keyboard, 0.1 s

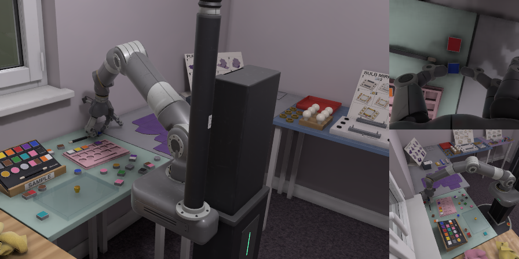R -396 743 1662, -12 98 13, 47 -6 88, 27, tips 0 -26 158, 30 124 157, 0 24 160, -30 124 157. Base. Camera 756, 3 39 92, 100 -7 0

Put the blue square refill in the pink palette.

> x2 thumb 0 3 0 middle 0 -2 0
